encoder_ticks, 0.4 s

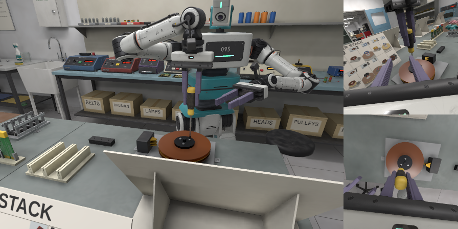R joints 100 53 -79 102 100 -107 -100, 447 -269 228, 1 0 -100, -50 -87 -1, 29. L joints 58 31 -74 116 -143 22 22, 451 -141 210, 35 -92 -16, -94 -34 -10, 52. Torso joints 387. Base. Camera 1046 -474 463, -89 20 -41, 22 97 -1
3191,2652,1152,3203,3186,829,914,29,2702,2401,1207,3371,418,2294,2297,52,387,0,0,2048

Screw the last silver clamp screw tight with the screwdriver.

3192,2657,1146,3205,3188,839,851,19,2705,2401,1207,3372,421,2296,2298,52,385,0,0,2048
